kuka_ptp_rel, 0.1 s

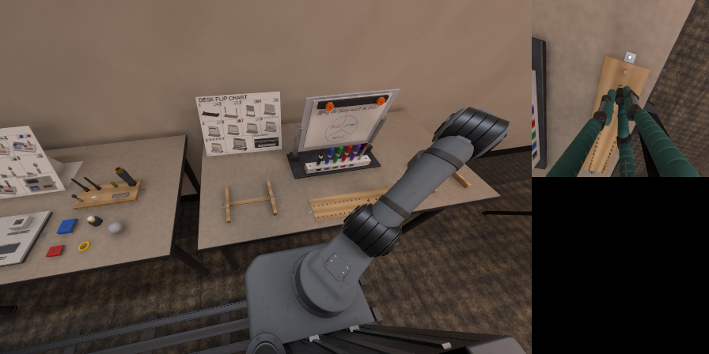R joints 59 1 41 88 -15 59 133, 346 -501 65, 1 0 -100, -50 -86 0, 18. Torso joints 688. Base. Camera 13 156 734, 60 -11 -79, -17 -98 0

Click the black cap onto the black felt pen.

PTP_REL {A1 0.01, A2 0.03, A3 -0.75, A4 -0.57, A5 -0.50, A6 1.60, A7 -0.55}
GRIP(0.0)
